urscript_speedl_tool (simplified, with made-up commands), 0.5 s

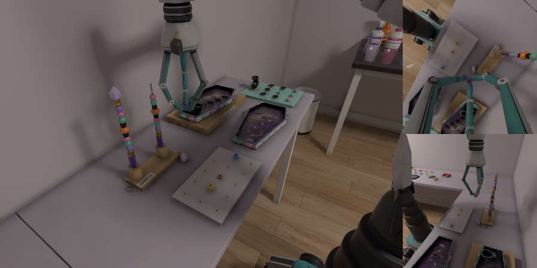R -50 285 538, 0 100 0, -87 0 50, 13, tips 0 -13 199, 10 6 200, -12 6 200. Camera 492, -2 57 82, 100 3 0

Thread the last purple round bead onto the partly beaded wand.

speedl(in_tool([0.027, 0.137, -0.126, 0.00, 0.00, 0.00]), a=5)
rq_move(255)
set_thumb([0.000, 0.000, 0.000])
set_index([0.000, 0.000, 0.000])
set_middle([0.000, 0.000, 0.000])
